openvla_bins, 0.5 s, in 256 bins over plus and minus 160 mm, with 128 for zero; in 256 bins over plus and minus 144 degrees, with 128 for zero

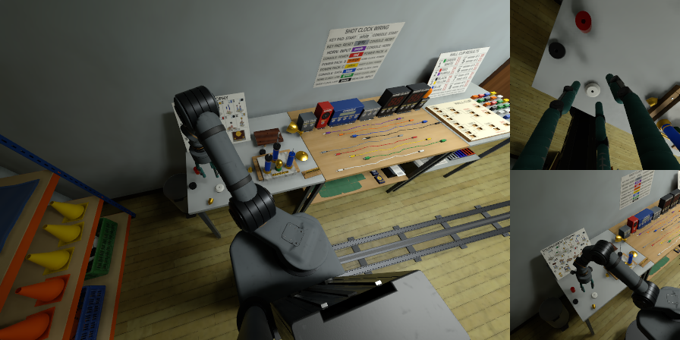R -229 12 886, 1 55 83, 1 -83 55, 62. Base. Head -17 56. Camera 1614, 0 -56 -83

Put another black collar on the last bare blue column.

46 157 141 128 128 128 123 128 128 128 128 128
